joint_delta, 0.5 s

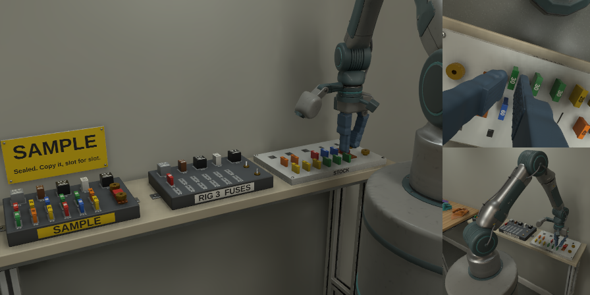R joints 31 41 109 0 29 -20, 476 -264 43, 0 0 -100, 19 98 0, 13. Torso joints 264. Base. Camera -322 745 489, 76 -56 -34, -59 -80 -2

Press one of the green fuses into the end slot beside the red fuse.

R498500502498497503500 B500500500
